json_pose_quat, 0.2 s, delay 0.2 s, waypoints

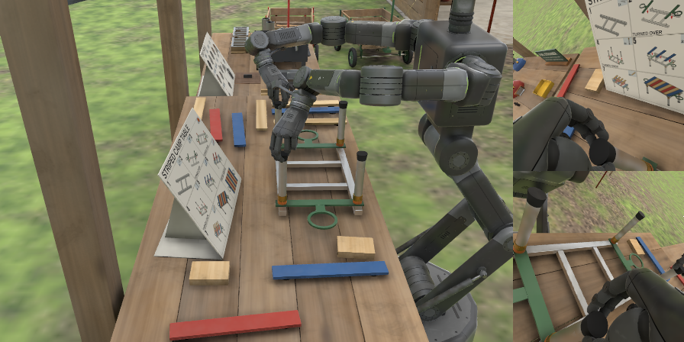R 511 -199 1001, -1 0 -100, -58 82 1, 24, tips 14 25 125, 24 64 126, 7 65 126, -10 40 66, -21 39 59. L 520 179 1001, 0 1 -100, -62 -79 -1, 25, tips 15 -27 125, 24 -67 126, 6 -67 126, -10 -40 66, -21 -39 59. Base. Camera 617 1491 1717, -1 -86 -51, -100 2 -1
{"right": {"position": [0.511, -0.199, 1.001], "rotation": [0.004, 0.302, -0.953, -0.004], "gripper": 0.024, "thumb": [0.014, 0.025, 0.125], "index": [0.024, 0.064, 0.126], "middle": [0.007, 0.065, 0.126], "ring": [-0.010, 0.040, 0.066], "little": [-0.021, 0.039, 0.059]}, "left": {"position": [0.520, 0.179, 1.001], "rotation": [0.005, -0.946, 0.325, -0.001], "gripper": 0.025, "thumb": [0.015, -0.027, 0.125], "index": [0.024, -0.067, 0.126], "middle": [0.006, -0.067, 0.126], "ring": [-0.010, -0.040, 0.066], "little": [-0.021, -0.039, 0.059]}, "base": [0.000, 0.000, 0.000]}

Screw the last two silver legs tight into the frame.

{"right": {"position": [0.511, -0.199, 1.000], "rotation": [-0.001, 0.044, -0.999, -0.001], "gripper": 0.007, "thumb": [0.018, 0.056, 0.113], "index": [0.021, 0.051, 0.120], "middle": [0.006, 0.052, 0.119], "ring": [-0.010, 0.040, 0.061], "little": [-0.020, 0.039, 0.056]}, "left": {"position": [0.521, 0.180, 1.001], "rotation": [0.004, -0.829, 0.559, -0.001], "gripper": 0.007, "thumb": [0.018, -0.057, 0.113], "index": [0.022, -0.052, 0.121], "middle": [0.006, -0.053, 0.119], "ring": [-0.009, -0.040, 0.060], "little": [-0.020, -0.040, 0.055]}}
